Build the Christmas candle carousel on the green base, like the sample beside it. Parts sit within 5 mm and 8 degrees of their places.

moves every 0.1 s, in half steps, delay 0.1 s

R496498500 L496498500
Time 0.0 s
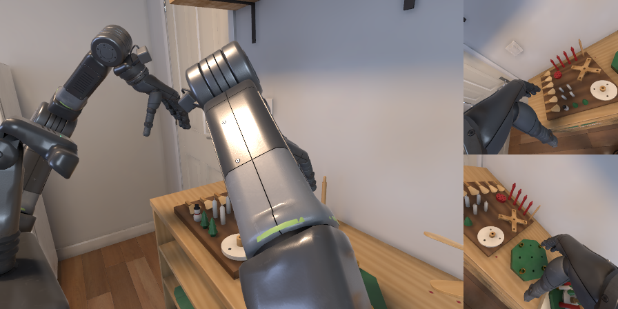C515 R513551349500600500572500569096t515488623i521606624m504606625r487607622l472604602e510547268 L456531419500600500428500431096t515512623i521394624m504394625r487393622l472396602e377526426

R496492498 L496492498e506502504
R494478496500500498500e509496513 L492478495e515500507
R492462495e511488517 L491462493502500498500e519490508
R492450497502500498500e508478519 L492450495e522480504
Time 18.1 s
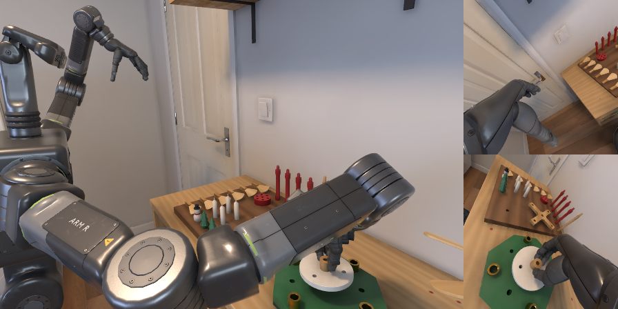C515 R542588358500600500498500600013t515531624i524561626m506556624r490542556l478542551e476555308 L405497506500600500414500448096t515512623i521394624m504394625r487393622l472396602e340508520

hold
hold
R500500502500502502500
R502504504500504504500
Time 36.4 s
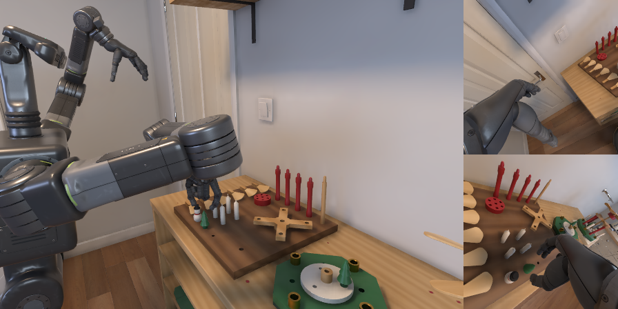C515 R475585421500600500595500468044t515518625i523576626m507576626r490540566l479539560e489530361 L405497507500600500414500448096t515512623i521394624m504394625r487393622l472396602e340508520

R500498496
hold
hold
R500510498t500506500i500494500m500494500
R500524496e500496502
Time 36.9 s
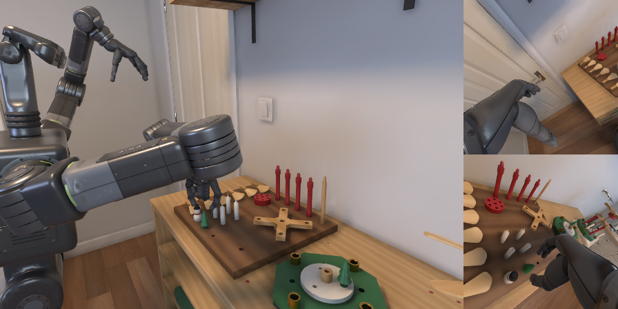C515 R475585421500600500595500468043t515518625i523576626m507576626r490540566l479539560e489530361 L405497507500600500414500448096t515512623i521394624m504394625r487393622l472396602e340508520

R500542496t500506500i500494500m500493500e495488508
R500552496t500505500i500494500m500493500e495484510
R498546498t500505500i500494500m500493500e497488510
R498532498t500505500i500494500m500493500e497492510
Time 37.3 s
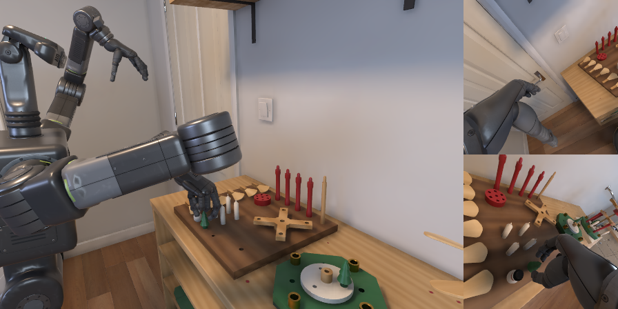C515 R475596420500600500595500468025t515526625i523566626m507566626r490540566l479539560e488528362 L405497507500600500414500448096t515512623i521394624m504394625r487393622l472396602e340508521

R500514498t500505499i500494499m500493499e498494506
Rt500505499i500494499m500493499
Rt499505500i500495500m500494500
Rt499499500i500496500m500499499
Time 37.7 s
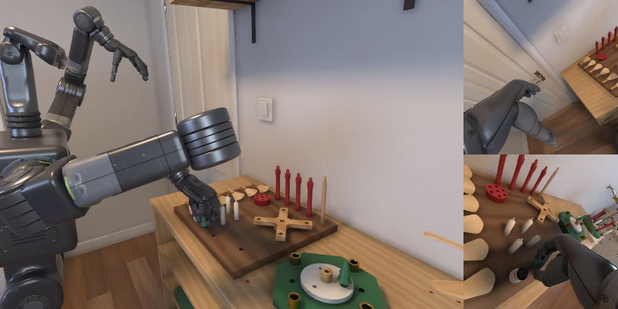C515 R475597420500600500595500468015t515530625i523560625m507560626r490540566l479539560e488527363 L405497507500600500414500448096t515512623i521394624m504394625r487393622l472396602e340508520

Rt500502500i500501500m499497499
Rt501507498i500499499m499496498r500500499l500500499
Ri500500499r500500497l500500497
Rt501507498i500497499m500495498
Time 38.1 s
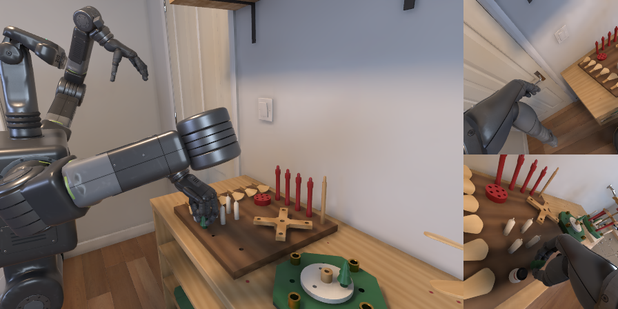C515 R475597420500600500595500468014t515531624i524560625m506559626r490540565l479539558e488527363 L405497507500600500414500448096t515512623i521394624m504394625r487393622l472396602e340508520

R500498498r500500497l501500497
R500488498r500500497l501501498e494480499
R500474498l500501498e488462497
R502458496e487458489
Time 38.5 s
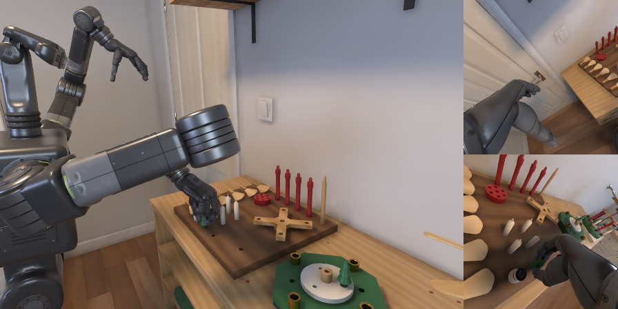C515 R476596420500600500595500468013t516531624i524559625m506559626r490540561l479540556e487526363 L405497506500600500414500448096t515512623i521394624m504394625r487393622l472396602e340508520

R511450487r500501498l500501498e494480471
R537452469
R560462449
R580474434500500498500
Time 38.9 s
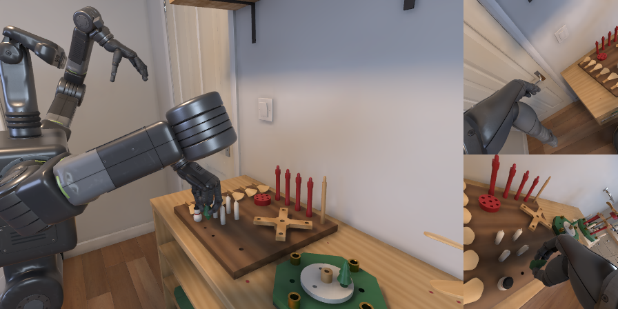C515 R482586415500600500595500468013t516531624i524559625m506558626r490541559l479541553e486520351 L405497507500600500414500448096t515512623i521394624m504394625r487393622l472396602e340508520

R586484427
R591494423498500498500t500507498i499497499r500501499e487518397
R591498423498500496500t500508498i499496499m500495498l500500499e482522402
R593500425498500496500r500501498e479524414
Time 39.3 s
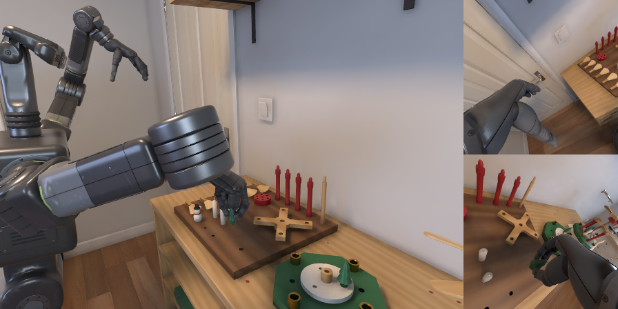C515 R498584401501600499595499468012t516532624i524559625m506558626r490542559l479541553e484523335 L405497506500600500414500448096t515512623i521394624m504394625r487393622l472396602e340508520

R593504425498500496500l500500498e478530424
R593504425r499501498e476528430
R593504425498500496500l500501499e477528440
R592500427e478524450
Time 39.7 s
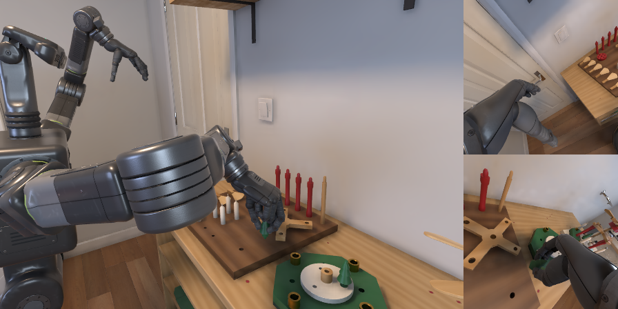C515 R520585384503600498595497468012t515532624i524559625m507558626r490543556l478541551e478530315 L405497506500600500414500448096t515512623i521394624m504394625r487393622l472396602e340508520

R590500429e481522460
R584500435498500498500e486516473
R575498444e490514479
R551500462e493506487
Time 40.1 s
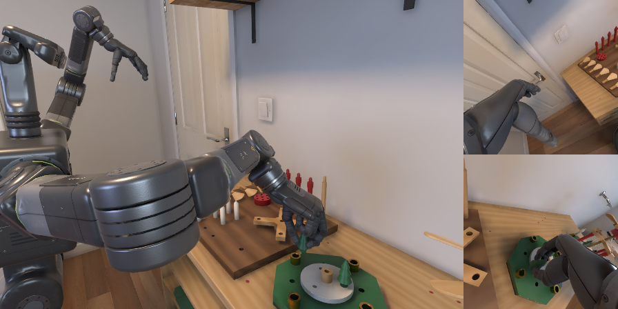C515 R537586370503600497595496468012t515532624i524559625m507558626r490543556l478542551e475534309 L405497506500600500414500448096t515512623i521394624m504394625r487393622l472396602e340508520

R532502477t501507498
R513502491t501506498i499497499m500496498l501499501
R502500498500500498500t501506499r500500501
Rm500496499
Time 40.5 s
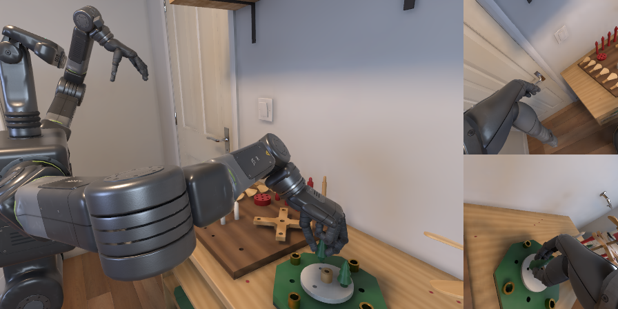C515 R542586367504600497595495468013t516531624i524559625m507558626r490543557l478541552e475534308 L405497506500600500414500448096t515512623i521394624m504394625r487393622l472396602e340508521

R498498500t500506499r500499501l500500501
hold
R500502500498502500500
R500508500496502502500
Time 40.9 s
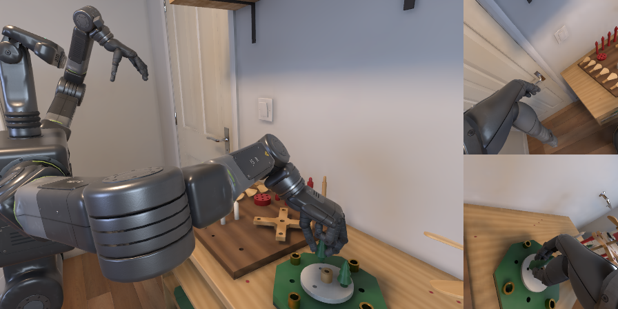C515 R542587367505600497595495468013t516531624i523559625m507558626r490542558l478541553e475534308 L405497506500600500414500448096t515512623i521394624m504394625r487393622l472396602e340508520

R500514500496500504500
R498518500
R498518500
R498514500
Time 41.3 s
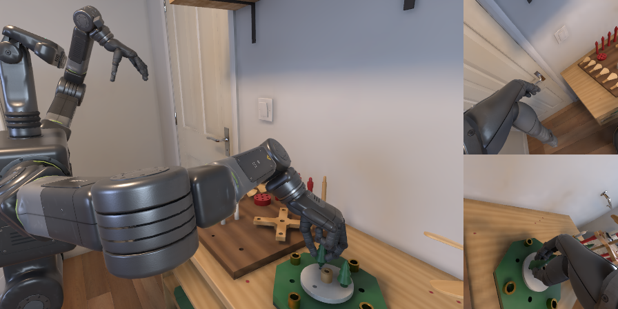C515 R542590366503600495595496468013t516531624i523559625m507558626r490542558l478541553e476535309 L405497506500600500414500448096t515512623i521394624m504394625r487393622l472396602e340508520

R500508500
hold
Rt501508498m499496498
Rt501509498r500501500
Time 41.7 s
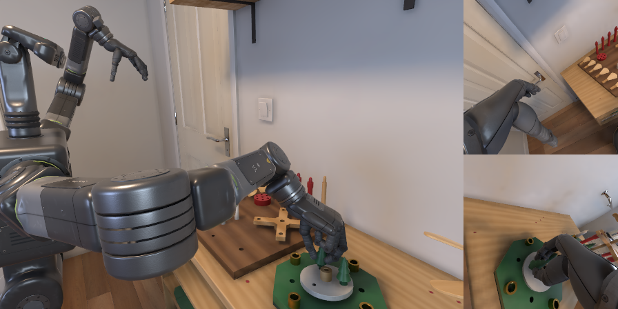C515 R542591366503600495595495468012t515531624i523559625m507558626r490542558l478541553e476535309 L405497506500600500414500448096t515512623i521394624m504394625r487393622l472396602e340508520

R498502500i499496499r500501499l501500499
R498496500m500496498
R500490500r500501498
R500484500t501507498i500496499
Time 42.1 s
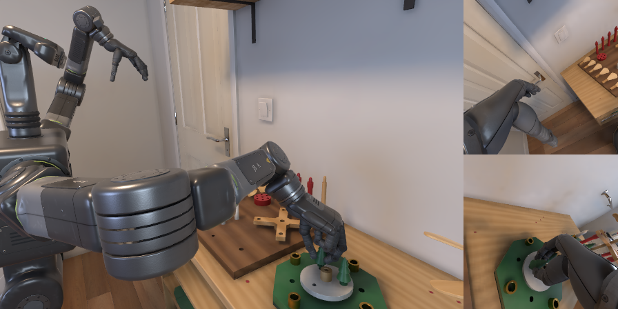C515 R542590366503600495595496468012t515532624i523559625m506558626r490543557l479541552e476535309 L405497506500600500414500448096t515512623i521394624m504394625r487393622l472396602e340508521

R500482502t501505498i500497499m500497498r500499500
R498486500r500499501l500500501
hold
Rt500506499m500497499r500500501
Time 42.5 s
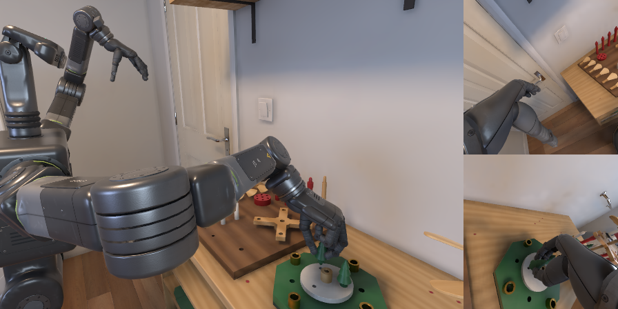C515 R542588366503600495595496468012t516531624i524559625m506558625r490542557l478541552e475535309 L405497506500600500414500448096t515512623i521394624m504394625r487393622l472396602e340508520

hold
hold
hold
R500498502
hold
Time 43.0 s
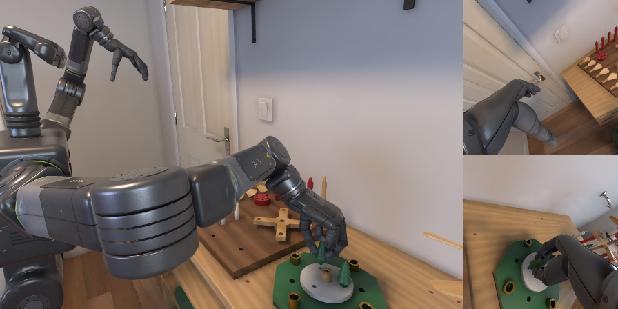C515 R542588366503600495595496468012t515531624i524559625m507558626r490542558l478541552e475535309 L405497506500600500414500448096t515512623i521394624m504394625r487393622l472396602e340508520

R498498502
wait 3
R500498500498500500500
R500498500496500500500
R500500502494500499500
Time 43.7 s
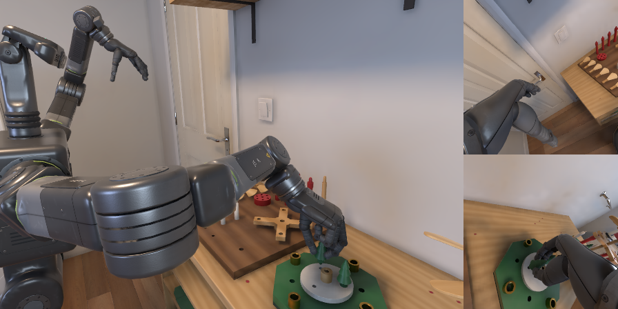C515 R542588367503600494595495468012t515531624i524559625m507558626r490542558l478541552e476534309 L405497506500600500414500448096t515512623i521394624m504394625r487393622l472396602e340508520

R498500502494500499500
R498498502494500499500
R498498500494500501500
R500498500494500501500
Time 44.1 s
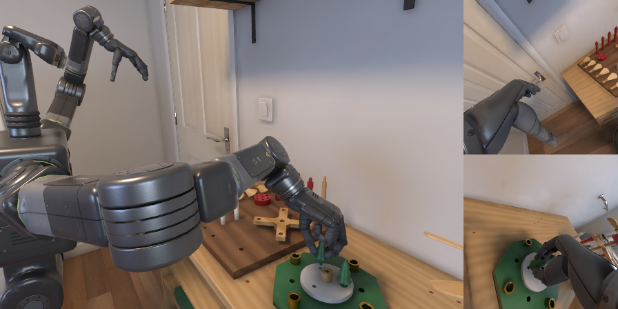C515 R542588367503600491595494468012t515531624i524559625m507558626r490542558l478541552e476534311 L405497506500600500414500448096t515512623i521394624m504394625r487393622l472396602e340508520

R500500500494500499500
R500500502494500499500
R498500502494500499500
R498500500
